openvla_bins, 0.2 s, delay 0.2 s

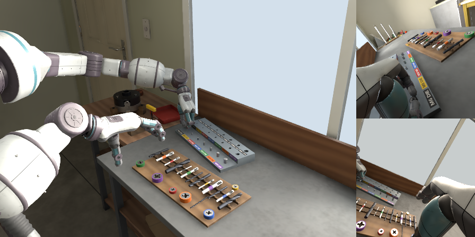R -119 86 996, 31 68 66, 81 -56 19, 119, tips 21 -14 152, 30 130 154, 6 130 154. L 40 45 1635, 2 96 29, -41 -26 87, 4, tips 24 -39 134, 27 -72 136, 9 -55 81. Base. Camera 790, -5 -90 -44

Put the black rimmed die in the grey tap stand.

128 128 128 128 128 128 255 128 128 128 128 128 128 128 128 128 128 129 128 128 128 128 0 128 128 128 128 128 128 128 128 128 128 128 128
